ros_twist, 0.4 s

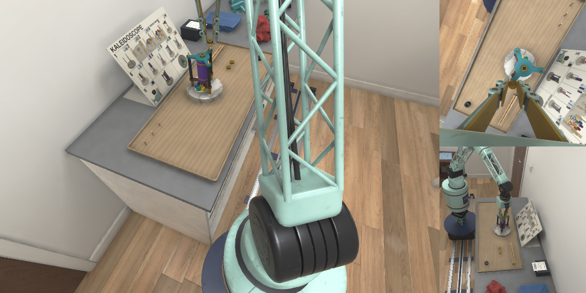R 775 -343 255, -1 0 -100, 64 77 -1, 26. Base. Camera 37 167 718, 46 -35 -82, -61 -79 0

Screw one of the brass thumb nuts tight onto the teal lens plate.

twist: {linear: {x: 0.003, y: 0.001, z: -0.021}, angular: {x: -0.01, y: 0.00, z: 0.01}}
gripper: {position: 0.017}
cmd_vel: {linear: {x: 0.000, y: 0.000}, angular: {z: 0.000}}
